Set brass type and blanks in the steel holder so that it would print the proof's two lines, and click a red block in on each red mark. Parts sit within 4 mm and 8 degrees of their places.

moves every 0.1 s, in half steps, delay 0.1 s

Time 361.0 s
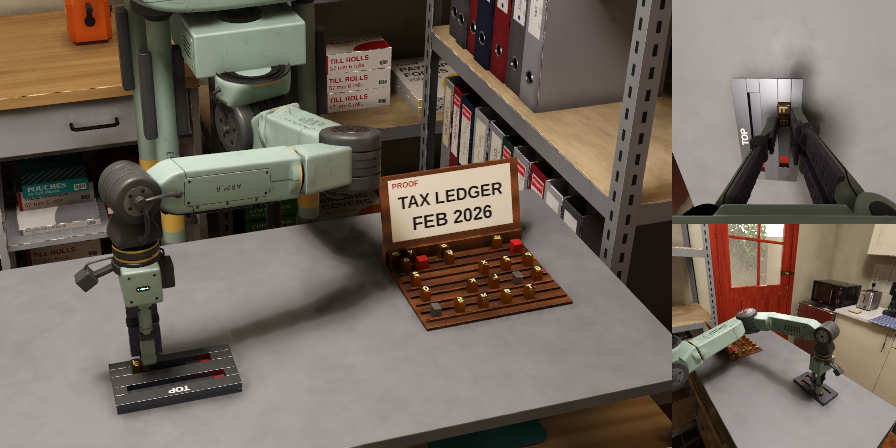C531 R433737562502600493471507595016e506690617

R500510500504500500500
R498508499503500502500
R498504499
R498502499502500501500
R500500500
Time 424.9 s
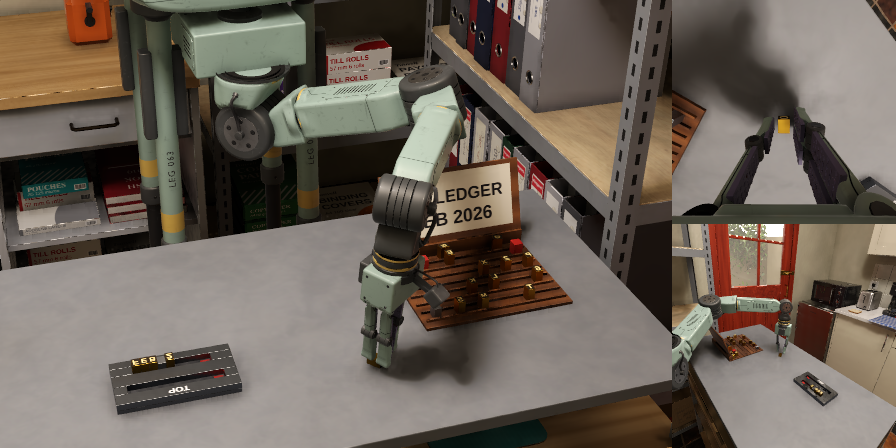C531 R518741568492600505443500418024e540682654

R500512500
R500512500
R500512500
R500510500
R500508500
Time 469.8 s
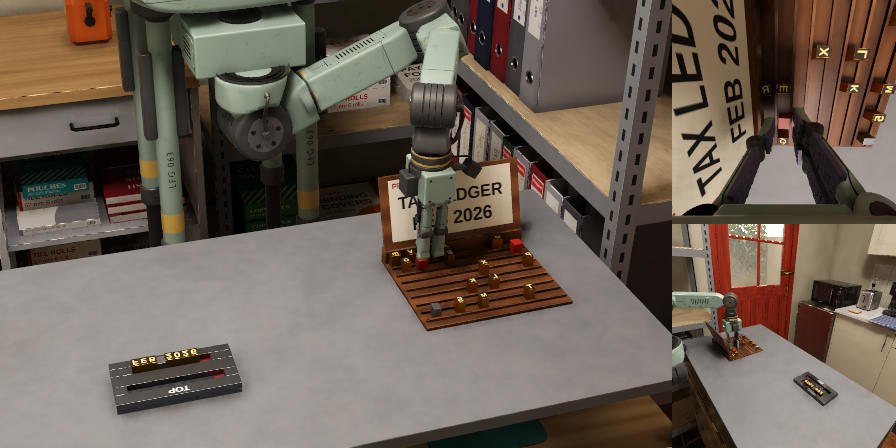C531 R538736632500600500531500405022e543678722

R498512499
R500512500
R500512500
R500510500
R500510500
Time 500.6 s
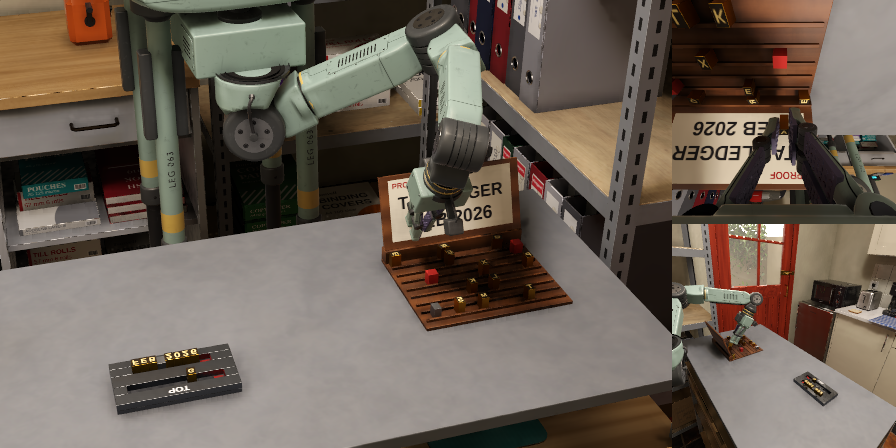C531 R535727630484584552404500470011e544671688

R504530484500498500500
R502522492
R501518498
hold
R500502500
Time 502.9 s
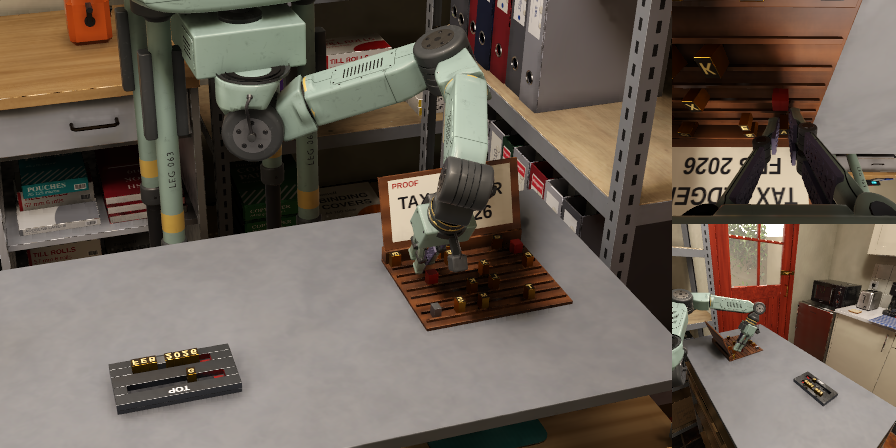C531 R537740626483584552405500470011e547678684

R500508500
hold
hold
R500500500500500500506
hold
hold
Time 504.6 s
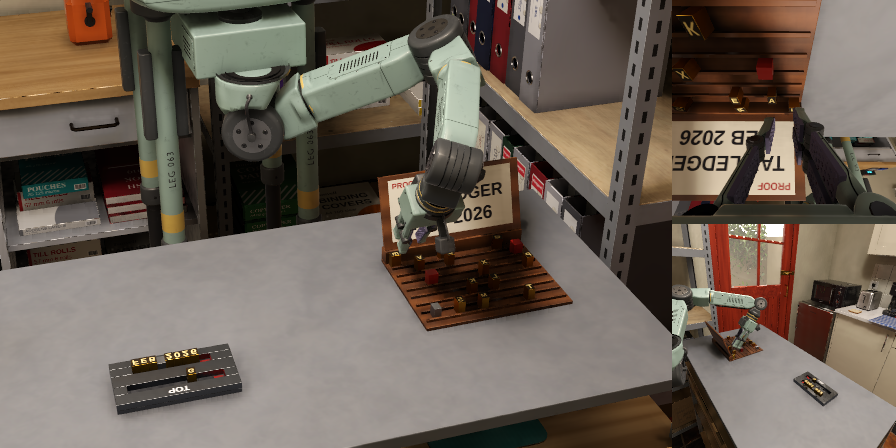C531 R530730629482580557405500470023e545672683

R488518505
R497516501
R500510500
hold
hold
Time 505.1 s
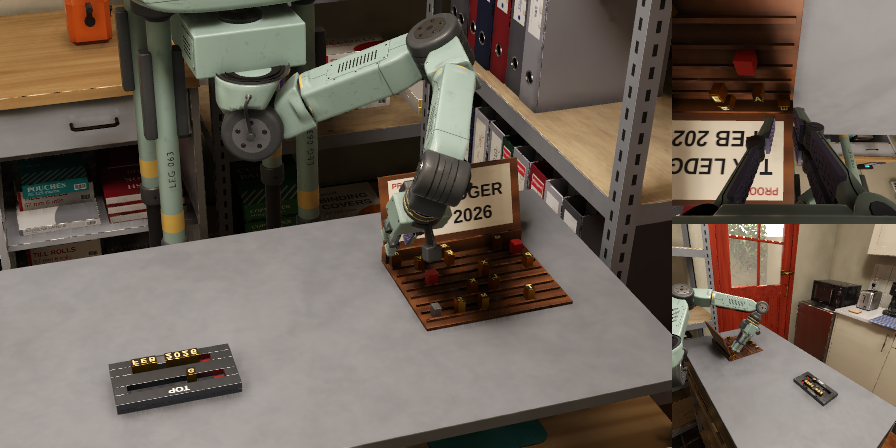C531 R527733630481578560405500470023e544672682

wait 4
R500502500
R500506500500498500500
R500510500500496500500
R500510500
R500510500
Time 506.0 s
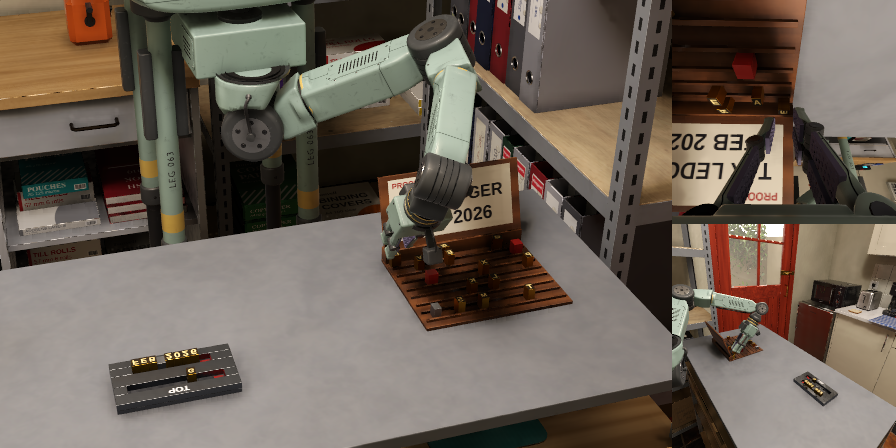C531 R527734630480578560405500468023e545672682

R500510500
R502510501
R500510500
R500510500
R500510500
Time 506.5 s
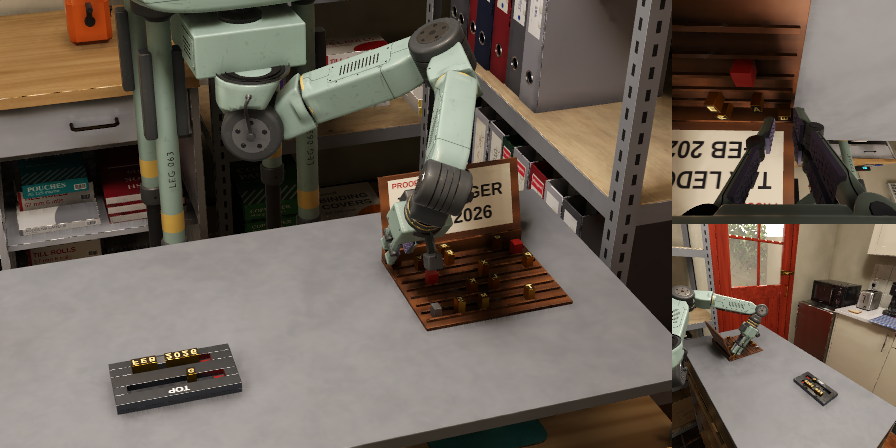C531 R527737630480578560405500468023e545674682

R500510500
R500510500
R500510500
R500510500
R500510500
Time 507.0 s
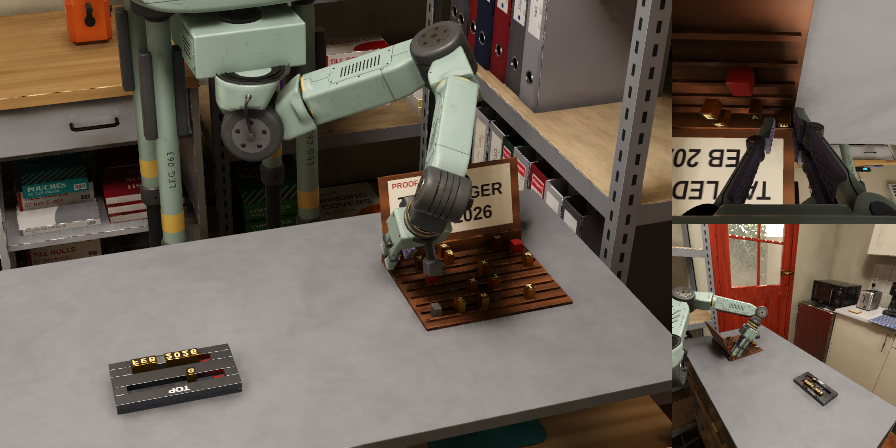C531 R527740630480578560405500468023e546675682

R500506500
R500504500
hold
R500500500500500500491
hold
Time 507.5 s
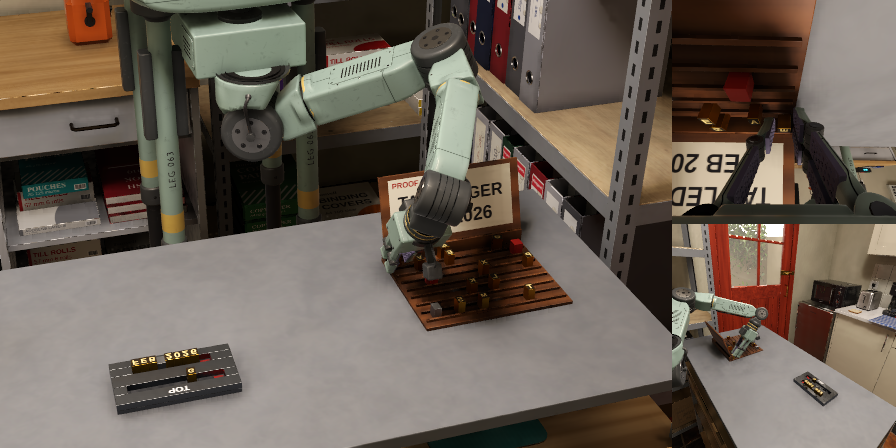C531 R527741630480578560405500468023e546676682

hold
R500500500
hold
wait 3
R500482500
R500464500
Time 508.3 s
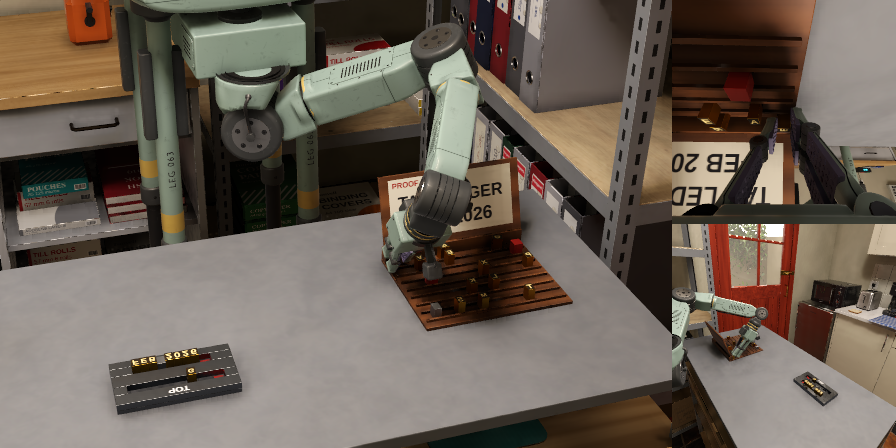C531 R527741630480578560405500468016e546676682

R500458500497506501500
R499466497494514503500
R501478494489526503500
R501486489486536501500
R500492488484540500500
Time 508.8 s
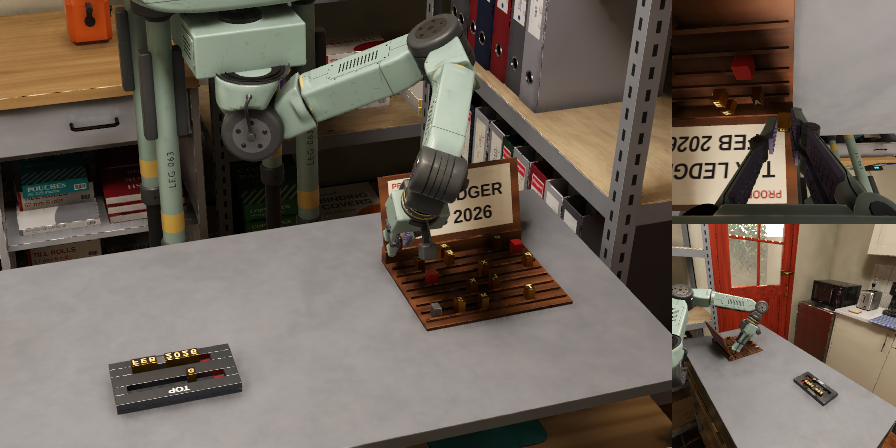C531 R527733629485580558402498478016e545672683

R501494487486544501500
R501496487487544502500
R501498487488544500500
R500498488490546497500
R500498488493548496500
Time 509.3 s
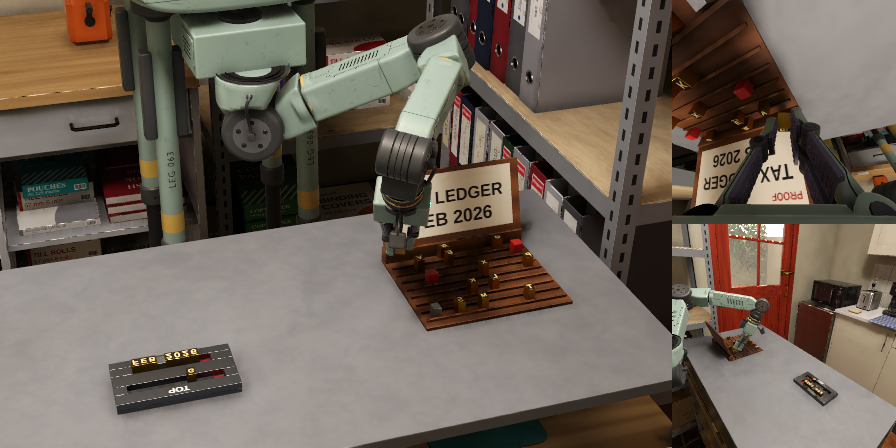C531 R527731626506587548402497518016e545672684

R500498488495546497500
R501498487497544496500
R501498487498546495500
R501500487501546494500
R500500488504546493500
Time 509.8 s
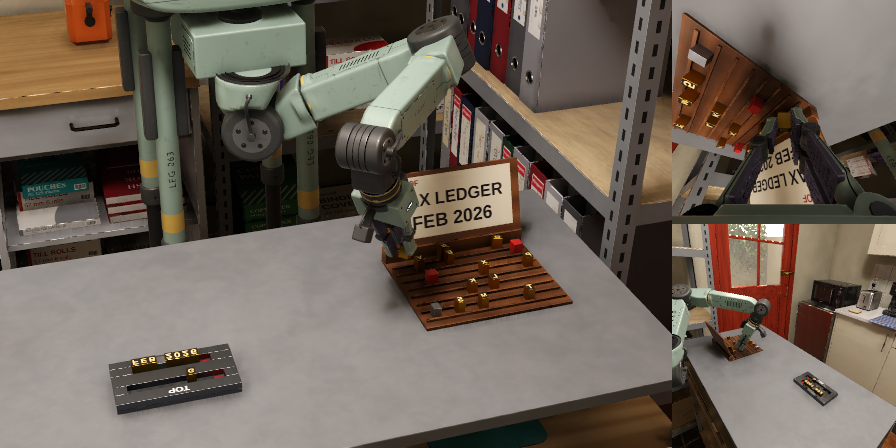C531 R527731623526589539416501554016e545672683

R501500487505544491500
R499500486506544490500
R499502486509544489500
R500502488509540489500
R500504488509534489500
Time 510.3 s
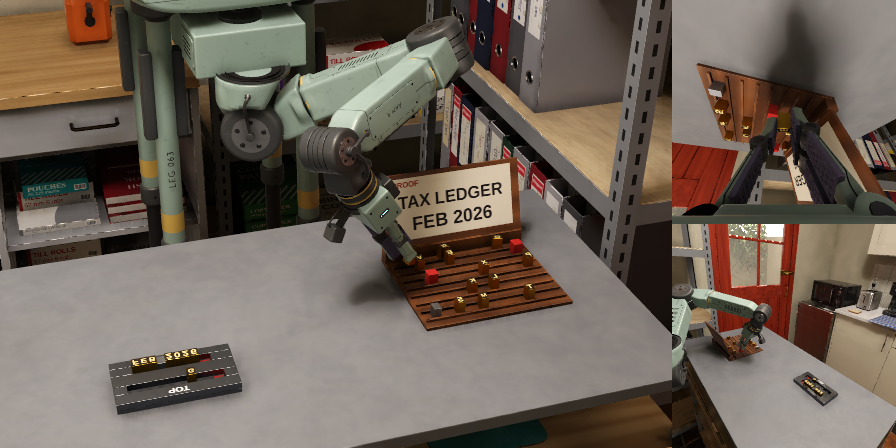C531 R527731619547584527445503584016e544672680

R500504491508526490500
R499506493508520493500
R501510498505512496500
R500512500
R500508500
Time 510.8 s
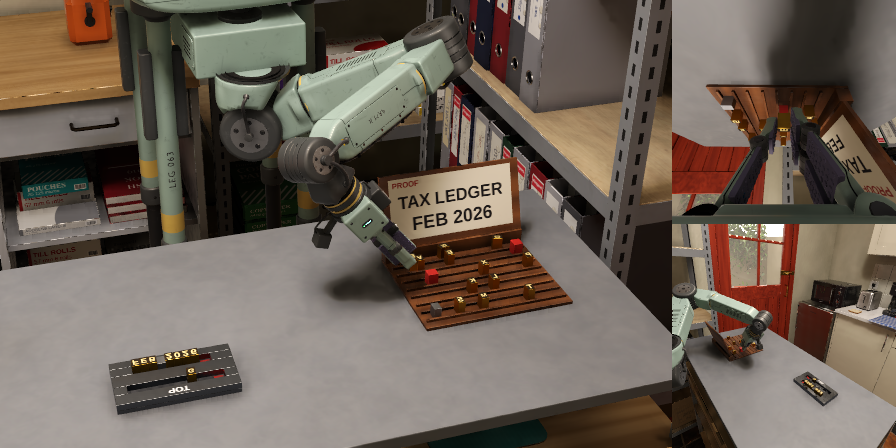C531 R527732617559578519469500595016e543671677

hold
hold
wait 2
R500502500
R500506500
R500510500
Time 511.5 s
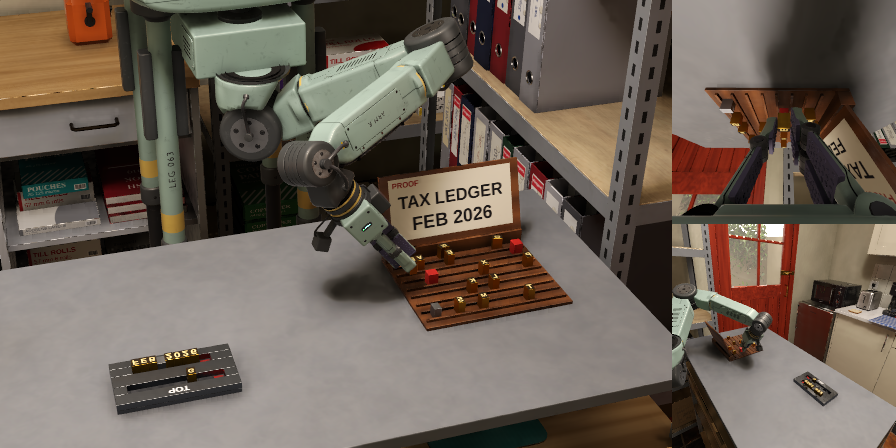C531 R527734617560578519470500595016e543671677

R500512500
R500512500
R499510502
R499510502
R500512500
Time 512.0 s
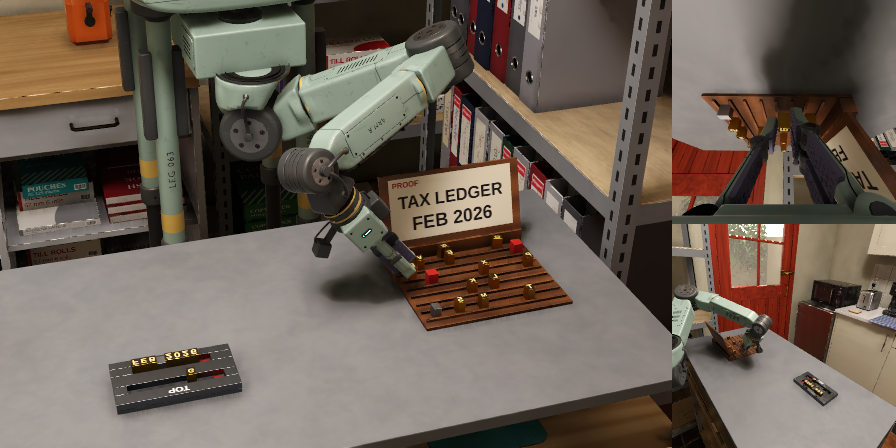C531 R527737617560578519470500595016e544672676

R500512500
R500510500
R500510500
R500512500
R500510500
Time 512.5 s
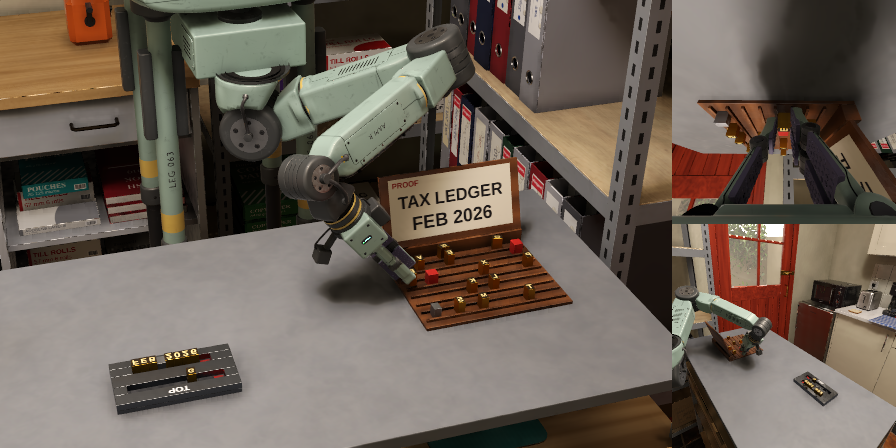C531 R527740617560578519470500595016e544674676

R500506500
R500504500
hold
hold
R500502500500500500506
hold
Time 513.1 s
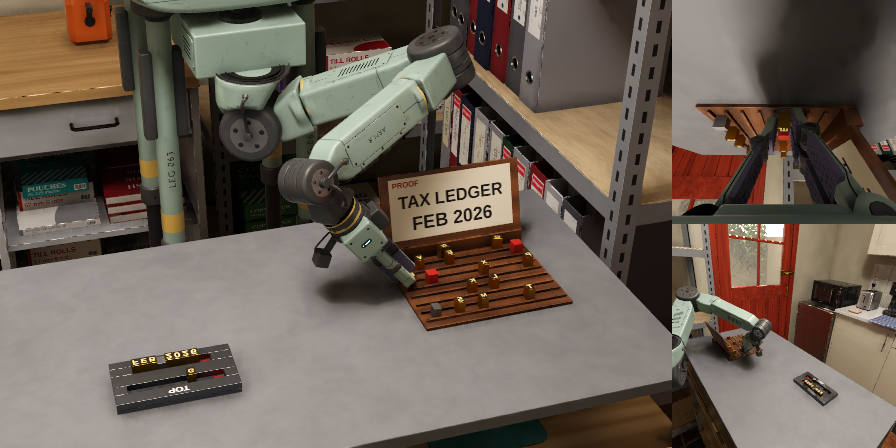C531 R527741617560578519470500595016e544674675

R500500500
hold
hold
hold
R500482500
R500464500501500503500
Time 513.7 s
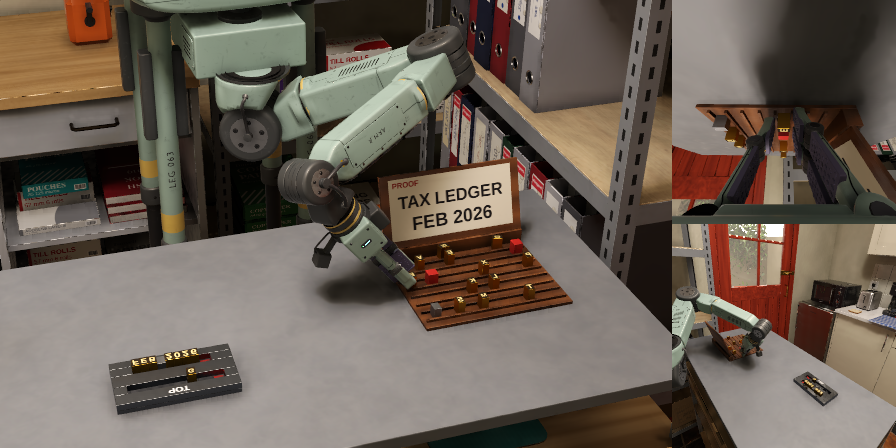C531 R527741617560578519470500595022e544674675

R502460501498500512500
R502468501493500526500
R506482501486500542500
R508490502482500557500
R510496503480500560500e524556589
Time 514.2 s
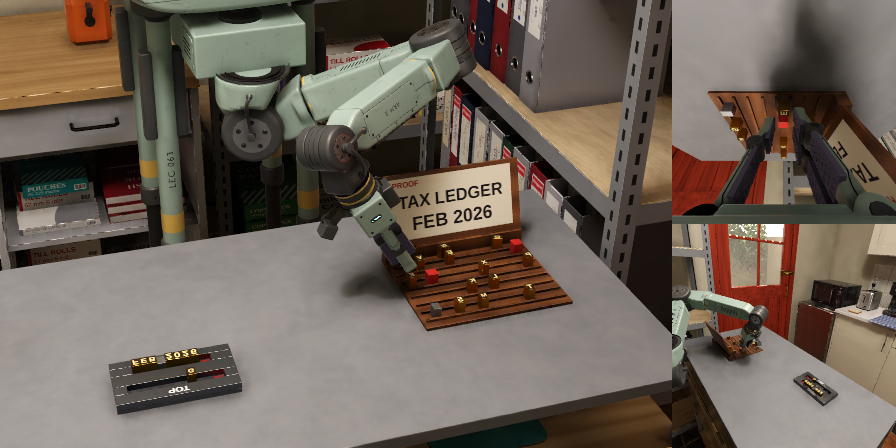C531 R527733617544589514470500595023e546675686

R510498503483500555500e514540578
R508502502486500542500e508538555
R504508500491500529500
R503516499496500516500
R500518500
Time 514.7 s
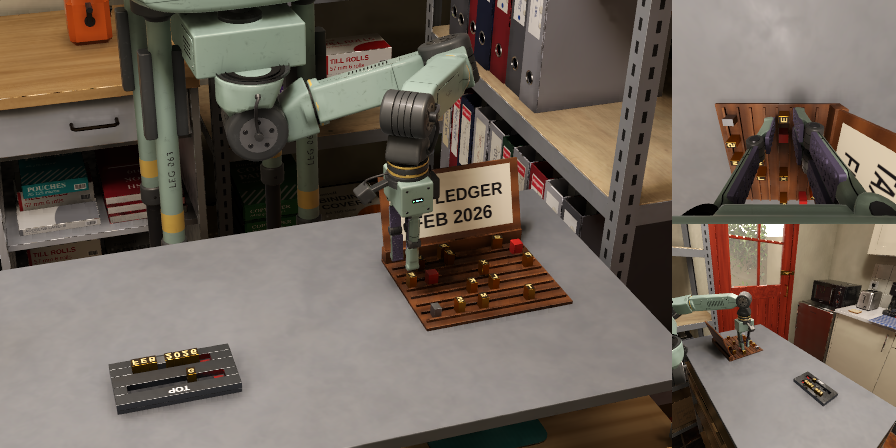C531 R530733618502600500470500595023e551688703

R499512502
hold
hold
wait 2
R501504498
R503508499500502500500
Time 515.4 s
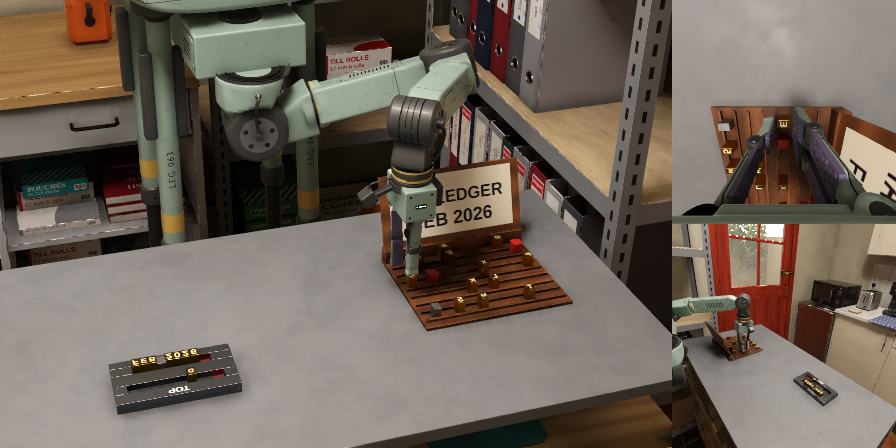C531 R530735618500600500470500595022e551690704

R502510501
R502510501
R500510500
R500510500
R500510500
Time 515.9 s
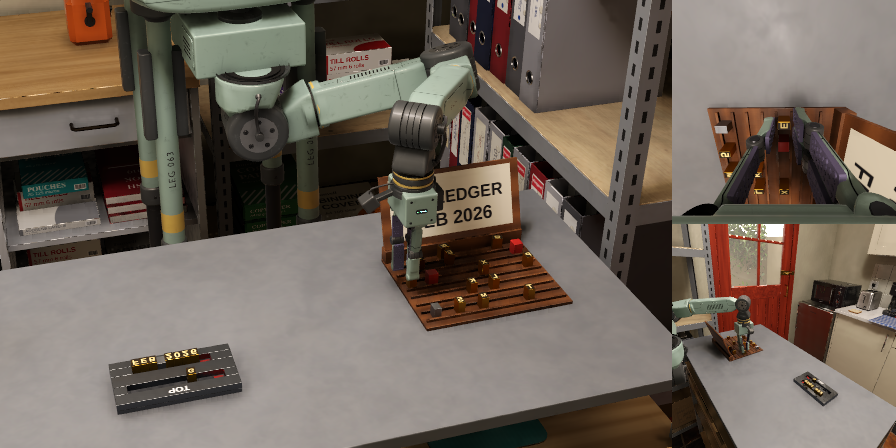C531 R530738618500600500471500596022e551691704

R500510500
R500510500
R500508500
hold
hold
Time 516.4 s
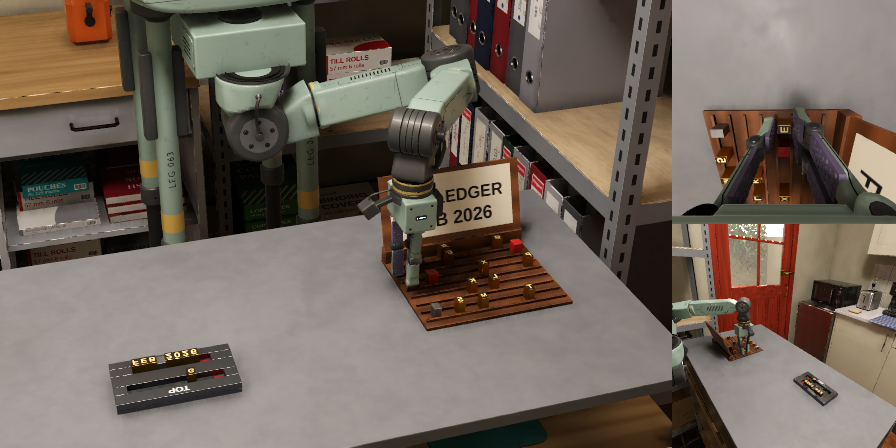C531 R530740618500600500471500596022e552692704

R500500500500500500490
hold
hold
hold
hold
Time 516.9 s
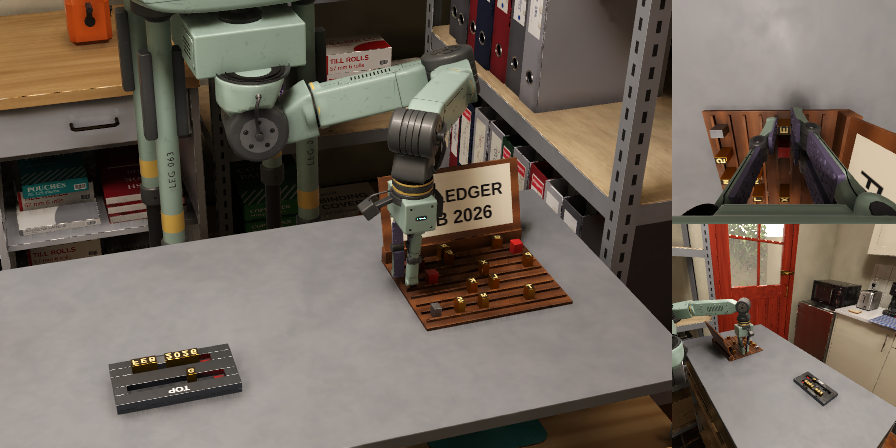C531 R530741618500600500471500596017e552692704

hold
R500500500500500500496
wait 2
R500482500
R498464499
R493452496500492500500
R485450490500480500500
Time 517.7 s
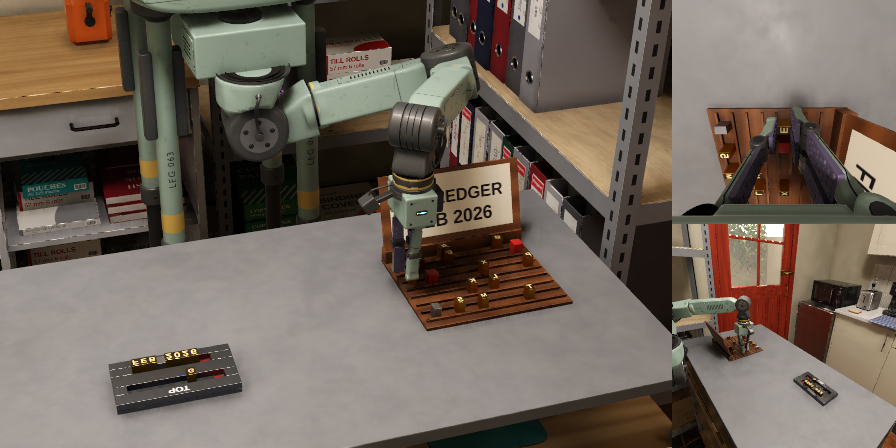C531 R530737618500600500471500596016e551691704

R467456473500464500500
R450466458500450500500
R439476450500440500500
R437484449500434500500
R439488453500432500500e489478434
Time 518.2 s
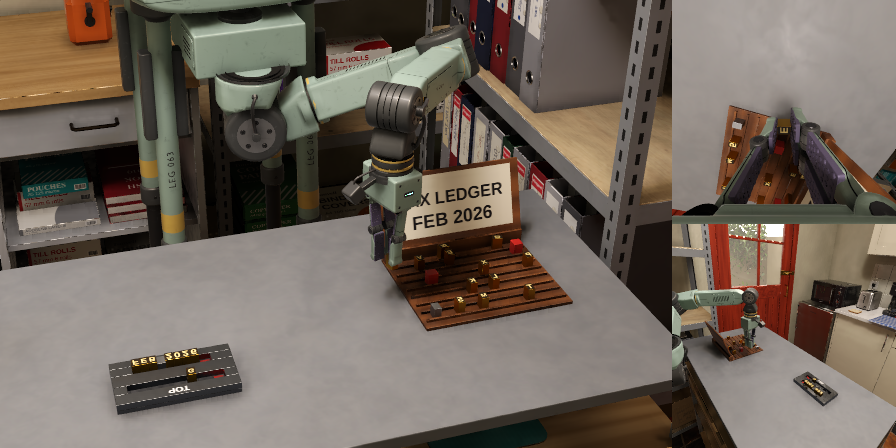C531 R520727610500600500439500579016e548679694

R443490455498432499500e492494436
R443494455498430499500e493504434
R445494456499430502500e487496438
R446494456499430502500e488504436
R448496457500430500500e483496440
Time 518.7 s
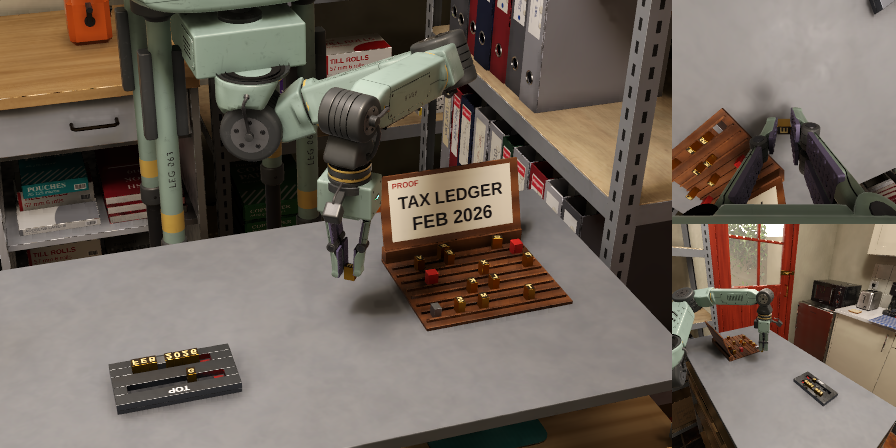C531 R504724597500600500404500527016e545675677

R448498457498430499500e480498441
R449498460498432499500e479500443
R449498460500432500500e476494445
R448500457499430502500e475502443
R450500458497432501500e473500446
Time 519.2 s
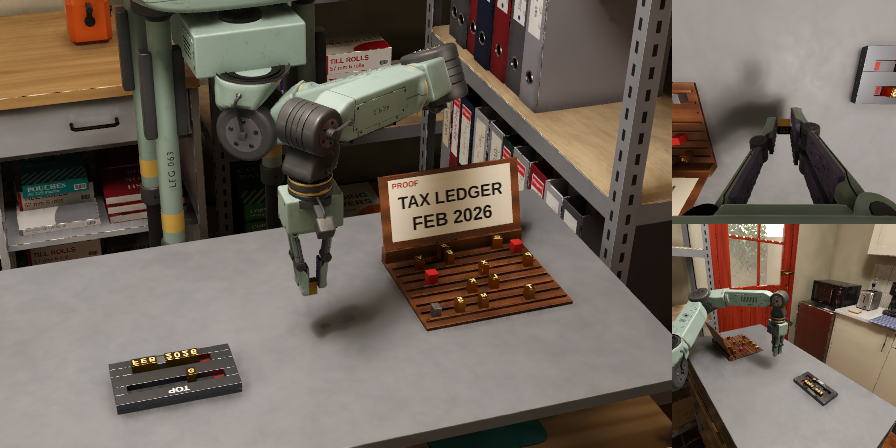C531 R490723586500600501407501464016e539675660

R450502458498432499500e471504445
R448502457500432500500e468506443
R445504458500432500500e463498447
R445504456500430500500e459502445
R441504454498430499500e459510443
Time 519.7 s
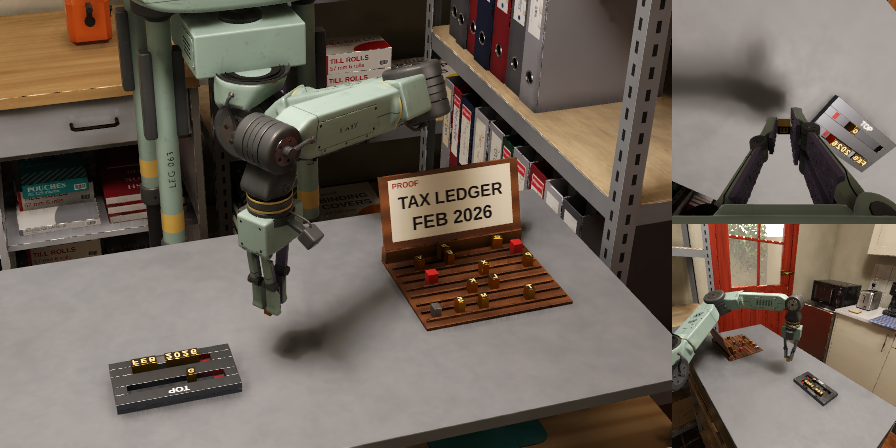C531 R477724574500600501445501416016e531675645

R440508451497432501500e455506445
R440512451498434499500
R441516454500438500500
R445518458498446499500
R458522468497458501500
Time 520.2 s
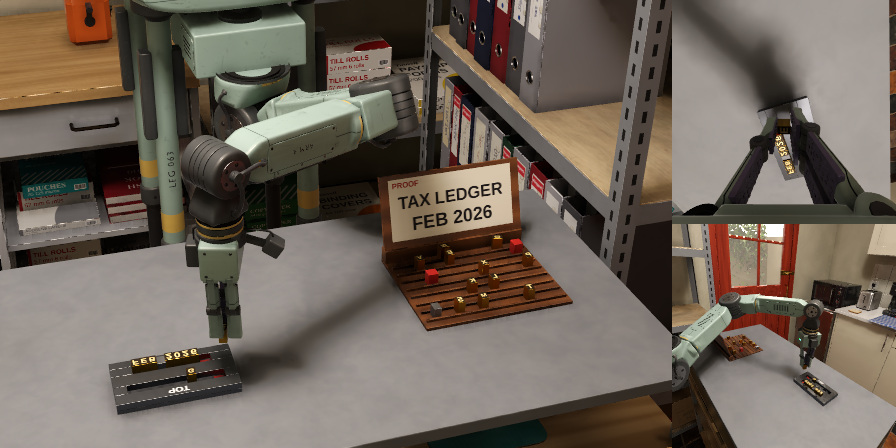C531 R462726563501600501499501400016e517675630

R473524478497470501500
R486522488499482502500
R494518494500492500500
R500510500
hold
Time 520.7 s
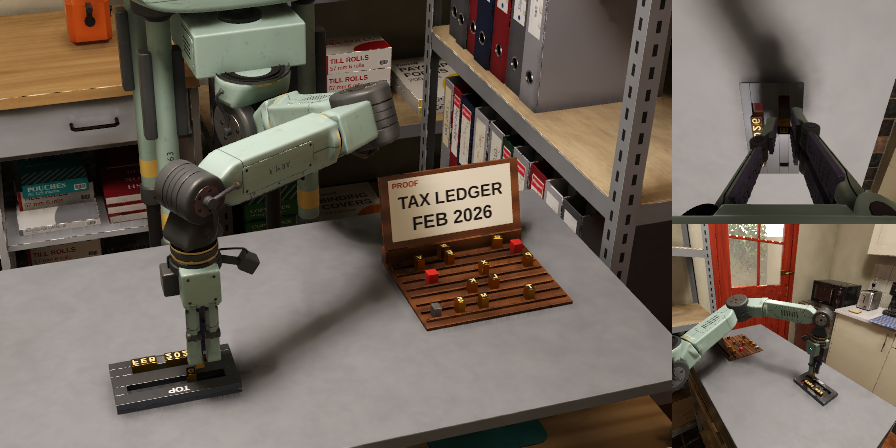C531 R454732556500600500529500404016e512676625

hold
hold
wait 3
R500502500502500501500
R501506498503500502500
R502508497505500503500
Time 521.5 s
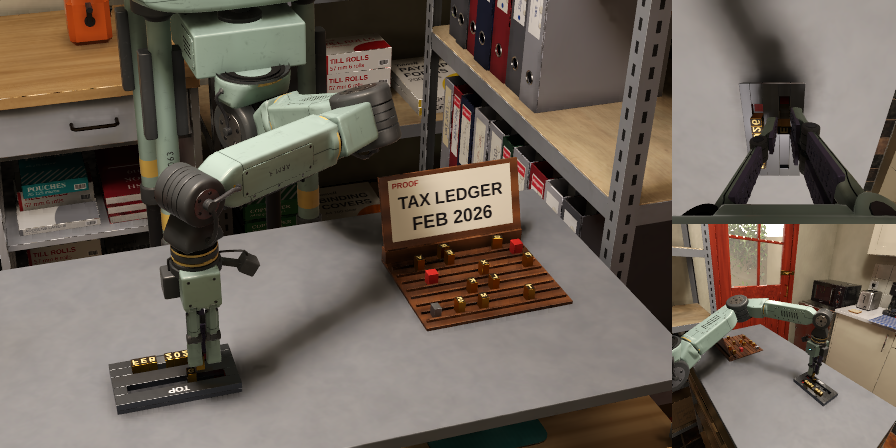C531 R454733556500600501529501404016e512677625

R501508498506500501500
R501510498506500501500
R499510497506500501500
R501510498
R500510500
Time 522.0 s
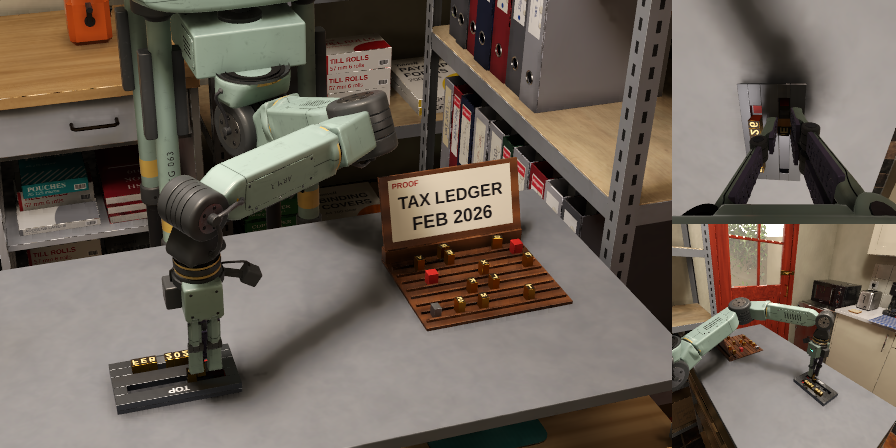C531 R454735556499600506529506404016e510679623

R500510500
R500510500
R500510500
R500510500497500501500
R499510502496500500500
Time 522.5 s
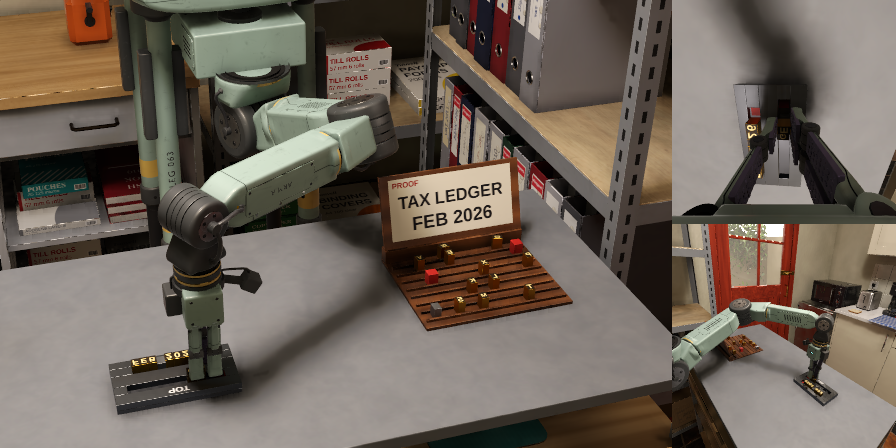C531 R454738556498600506529507404016e511680623

R499508502494500499500
hold
R498502499
hold
hold
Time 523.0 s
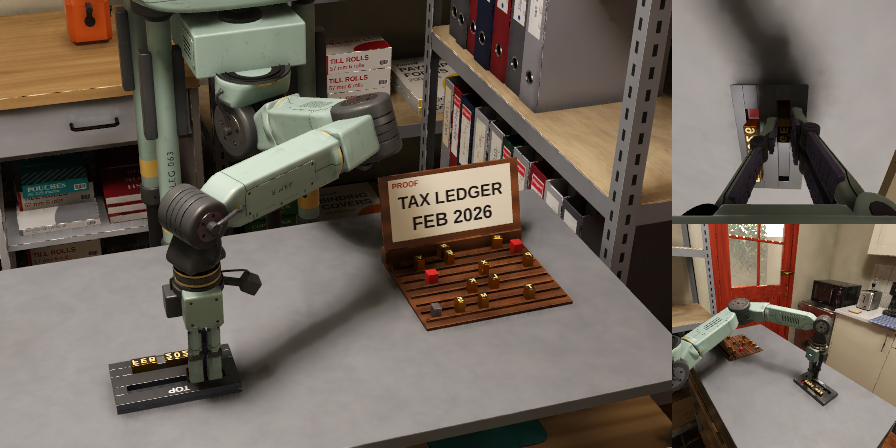C531 R454740556499600503529503404016e512680624

R500502500500500500510
R500502500500500500507
hold
hold
hold
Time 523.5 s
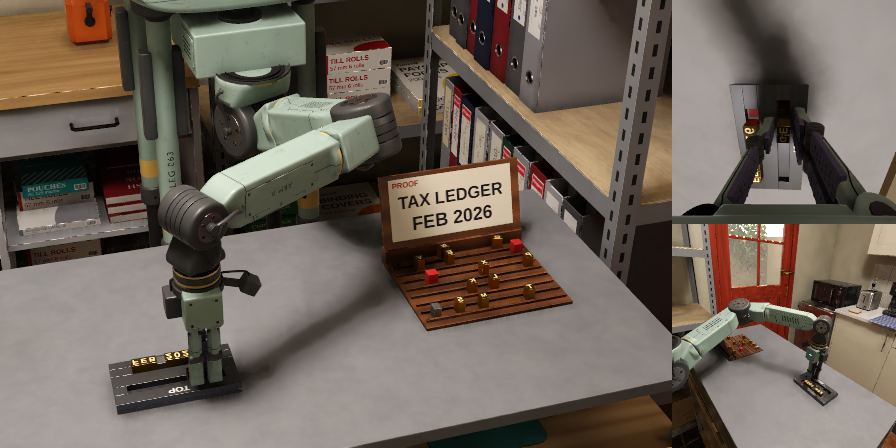C531 R454740556499600503529504404023e512680624

hold
R500482500
R503464502500502500500
R518458517502508501500
R537460532505514503500
R560466549508520507500
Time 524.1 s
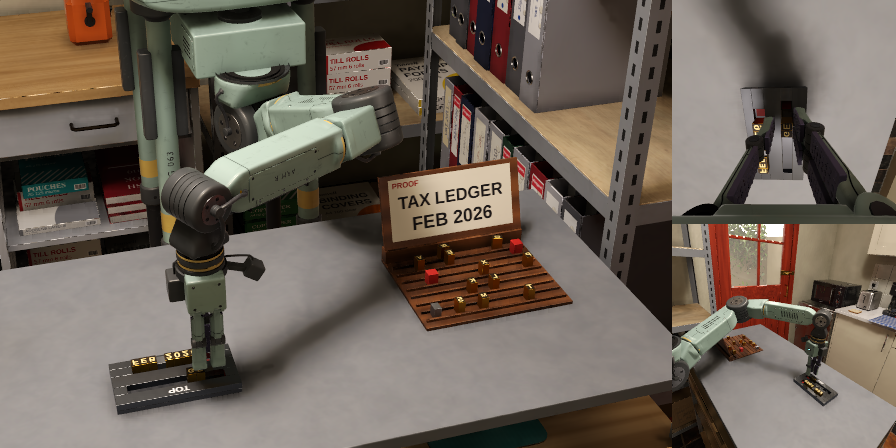C531 R456733558499600504525504403023e513678625

R573470561510524508500
R579476567510528508500e565508557
R579480567511532509500
R581484568510534510500
R578488569510534510500
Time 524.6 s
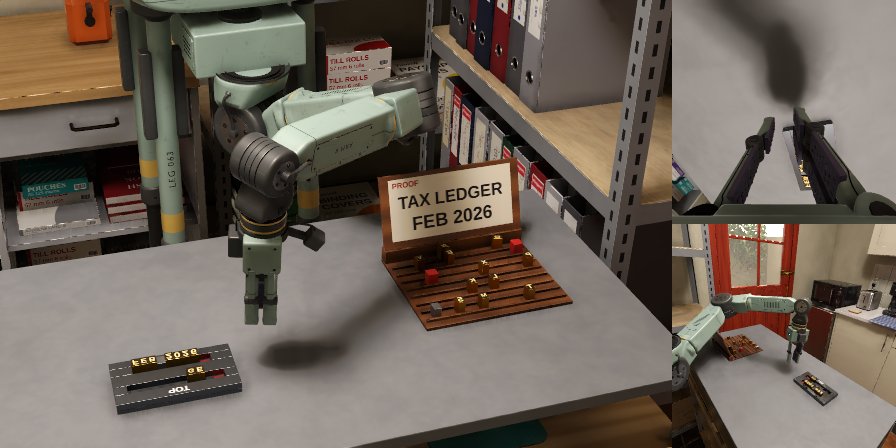C531 R476726575493599513500513401023e528678640

R575490567511534513500
R574492564511534513500
R575494562511534513500e536512559
R573494561510534515500e529500559
R572496560508534514500e524490564
